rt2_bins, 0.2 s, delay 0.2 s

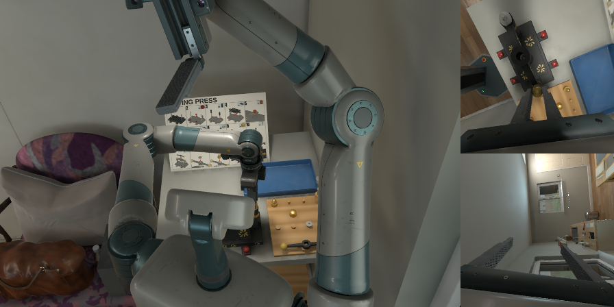R -2 -6 1904, -93 -35 8, 1 -25 -97, 128. L 557 194 1012, 0 0 -100, 95 30 0, 27. Base. Camera -316 -307 2119, 63 41 -66, 49 -87 -7

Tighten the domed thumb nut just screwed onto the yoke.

0 128 128 128 128 128 128 0 127 128 128 128 128 43 255 128 128 128
